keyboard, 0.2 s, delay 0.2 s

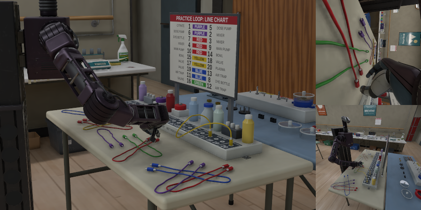R -17 488 1612, 36 68 64, -81 -11 57, 13, tips 12 21 104, 13 58 105, 6 37 62, -8 34 55, -18 32 50. Base. Camera 526, 0 22 97, 100 0 0

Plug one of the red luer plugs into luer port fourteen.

> f10 w1
